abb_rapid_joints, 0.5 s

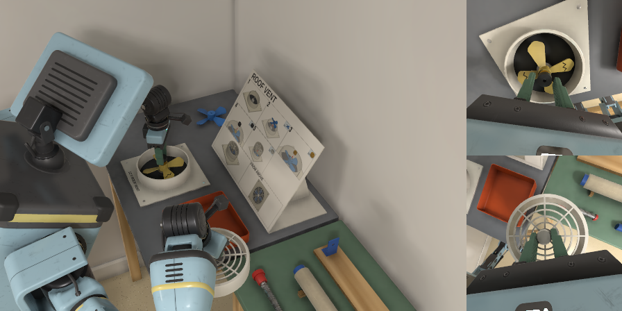R joints 124 82 -63 139 -78 87 -150, 379 -292 184, 37 23 -90, 50 -86 -1, 27. L joints 122 45 -85 114 -85 95 -147, 463 193 73, -1 0 -100, -59 -81 0, 36. Torso joints 367. Base. Camera 46 -972 1118, 38 66 -65, 86 -50 -1
T_ROB_R: MoveAbsJ [124.4,82.1,-62.8,139.4,-77.6,86.8,-150.0], vmax, fine, tool0;
T_ROB_R: g_MoveTo 26.8;
T_ROB_L: MoveAbsJ [122.4,45.3,-85.4,114.0,-85.3,95.3,-147.3], vmax, fine, tool0;
T_ROB_L: g_MoveTo 36.1;
Set_torso [367.1];
Set_base [0.0,0.0,0.0];

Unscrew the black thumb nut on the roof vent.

T_ROB_R: g_MoveTo 15.9;
T_ROB_L: MoveAbsJ [121.5,45.1,-84.3,113.8,-85.9,96.2,-169.2], vmax, fine, tool0;
Set_base [-0.1,0.1,0.0];
